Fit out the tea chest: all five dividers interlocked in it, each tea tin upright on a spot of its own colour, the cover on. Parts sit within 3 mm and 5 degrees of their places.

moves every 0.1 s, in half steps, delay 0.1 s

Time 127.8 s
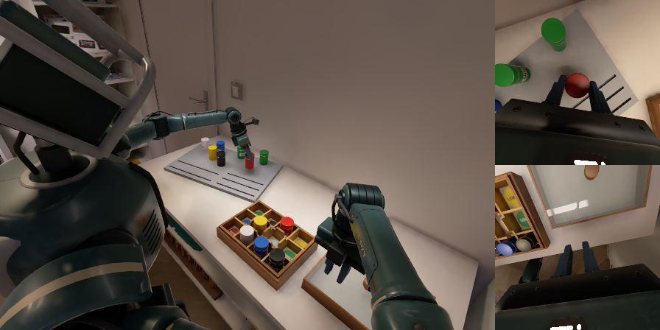C532 R555625333501600500570500428020e538567260 L508640487537593508520501402043e416590457

L487480395498508502500e463484505
L487482395498508500500e470484504
L485482394498508500500e482496501
L485482394498508502500e486496501
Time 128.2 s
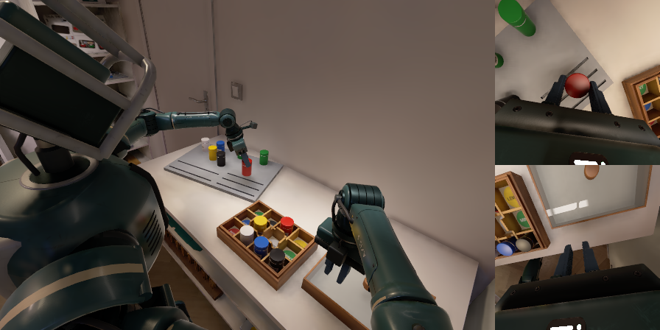C532 R555625333501600500570500428020e538567260 L505635461537593505513500401043e409588458

L487484395500508502500
L489484395500508500500
L489484395498508500500
L487484395498508500500
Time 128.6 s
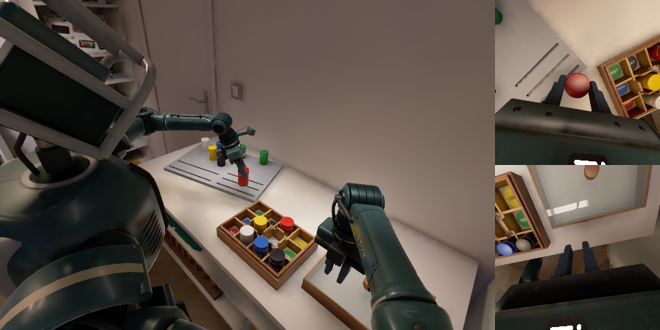C532 R555625333501600500570500428020e538567260 L502631438537593503508500400043e410587458

L487484395500508500500
L487484395500508502500
L487486395500508502500
L486488397500508500500
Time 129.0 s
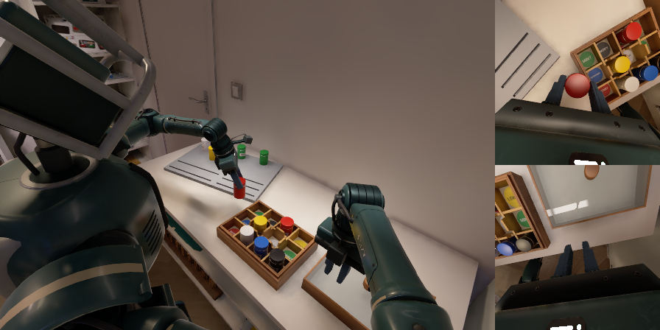C532 R555625333501600500570500428020e538567260 L499628417537593501502500400043e418588457

L488494401
L489502411498504500500e561502485
L493514439
L496522470
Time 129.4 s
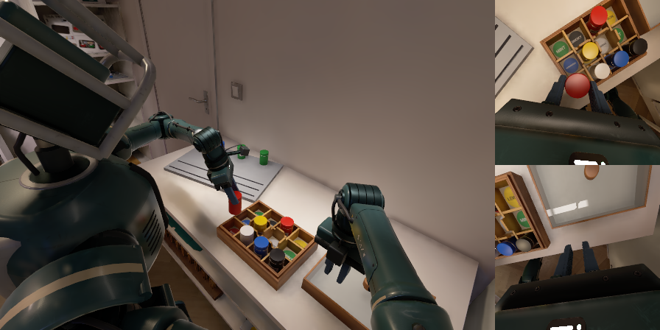C532 R555625333501600500570500428020e538567260 L496628395537593499499500400043e430589455

L499516490
hold
L500500500
hold
L500502500
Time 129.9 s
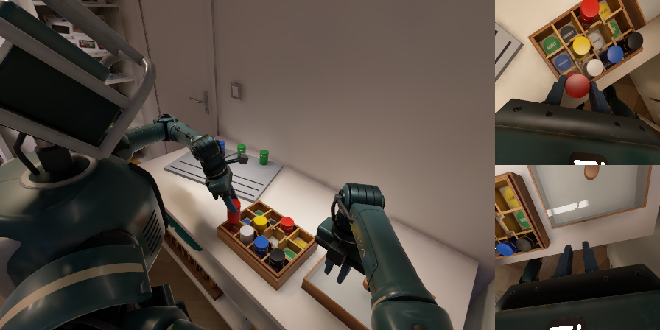C532 R555625333501600500570500428020e538567260 L496630394537593499498499400043e431591454

L500516502
L500532502
L500546502
L500554500
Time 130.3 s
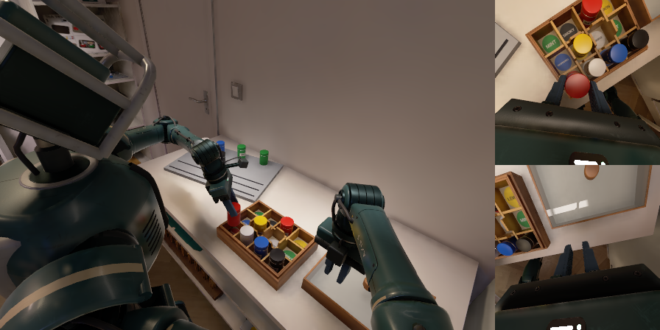C532 R555625333501600500570500428020e538567260 L496638394537593499499499400043e430594454

L500556500
L500552500
L500536500
L500522500
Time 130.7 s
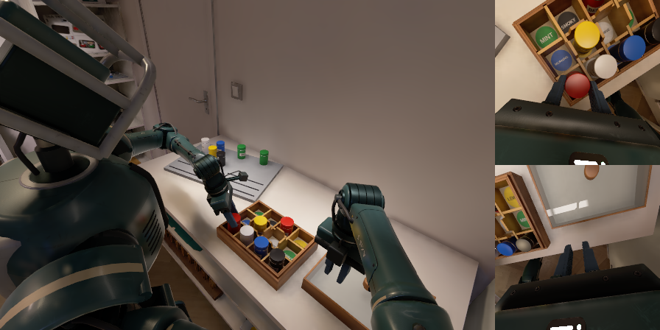C532 R555625333501600500570500428020e537567260 L496648394537593499498499400043e428599453

hold
L500504500500500502510
hold
hold
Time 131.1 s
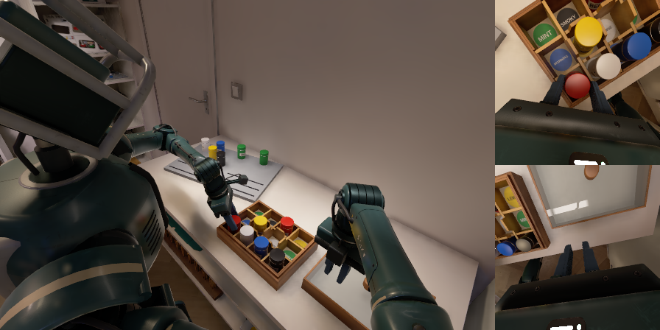C532 R555625333501600500570500428020e537567260 L496649394537593498498499400053e428600453

L498498500
hold
hold
hold
L500480500
